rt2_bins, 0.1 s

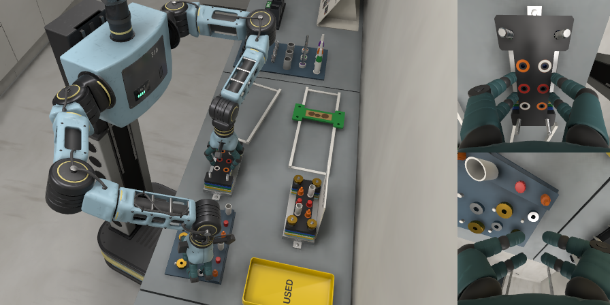R 475 -351 62, -14 -14 -98, 70 -71 0, 21, tips 19 -18 109, 19 19 109, -19 18 109, -19 -18 109. L 368 11 62, 0 0 -100, -96 -27 0, 46, tips 19 31 130, 19 -31 131, -19 -31 131, -19 31 131. Base. Camera 798 -768 1115, -31 58 -75, 88 47 1

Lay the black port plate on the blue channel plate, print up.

0 128 128 118 128 128 128 207 128 128 128 128 128 128 128 128 128 128 128 128 128 128 128 128 128 128 153 128 131 128 128 122 129 128 122 129 128 134 129 128 128 128
